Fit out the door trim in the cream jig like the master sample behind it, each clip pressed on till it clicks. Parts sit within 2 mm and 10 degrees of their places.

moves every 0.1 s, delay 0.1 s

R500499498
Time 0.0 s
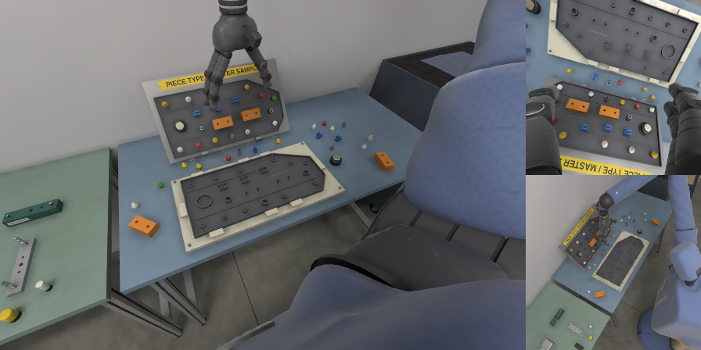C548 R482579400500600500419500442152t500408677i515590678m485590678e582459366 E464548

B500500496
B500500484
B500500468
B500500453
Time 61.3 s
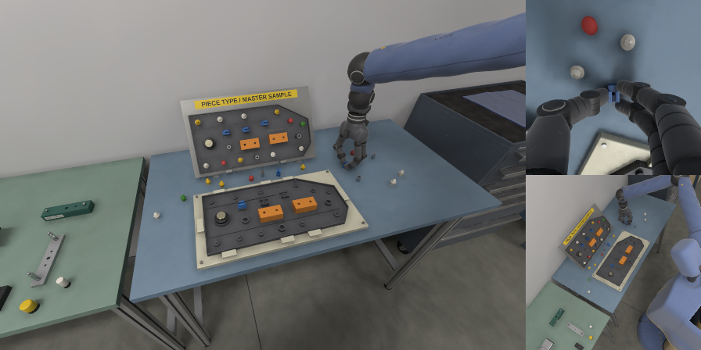C543 R579648427505600492559490420007t500484676i515514678m485513677e629516349 E498543

R499482498e500497499
R498481499
R499485499
R499492499
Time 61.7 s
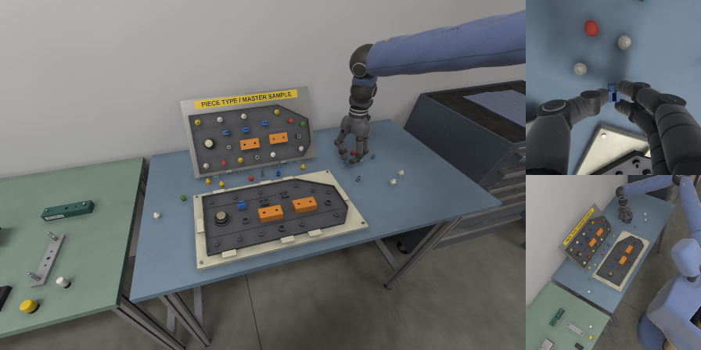C543 R579641427505600492559491420006t500484676i515514678m485513677e630514347 E498543

hold
hold
R499498499
R499497499
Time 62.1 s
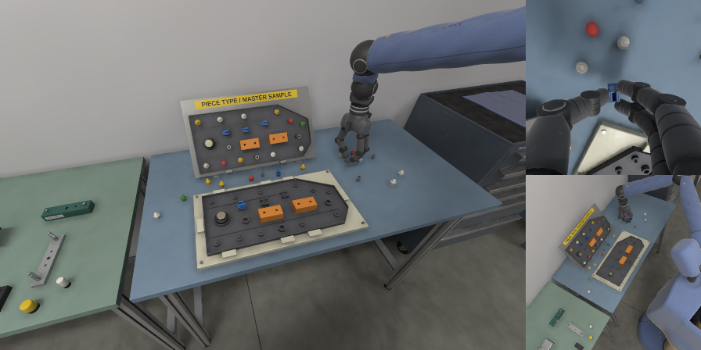C543 R579640427505600492559490420006t500484676i515514678m485513677e630514347 E498543

R498491498500501499500
R496485497500503499500
R487481491500505500500
R478483484500507500500
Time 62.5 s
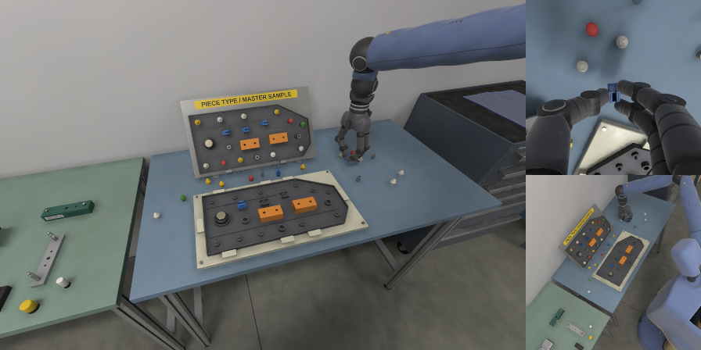C543 R579637427506599492558490419006t500484676i515514678m485513677e630512347 E498543

R467488478500508500500
R459495473499508500500i500484493m500489496
R454499469499508500500e491502507
R452499467499507500500e490501507
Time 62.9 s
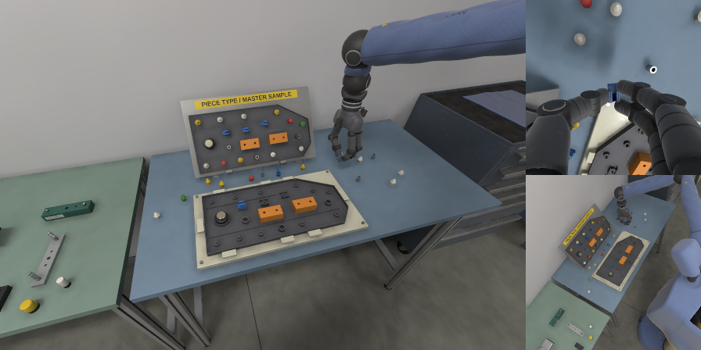C543 R564633417505600491547490413006t500484676i515514678m485512677e629511347 E498543

R450498466499507500500e488500508
R449499465499508500500
R449498467499508501500e480494510
R450498467499508501500e476487509
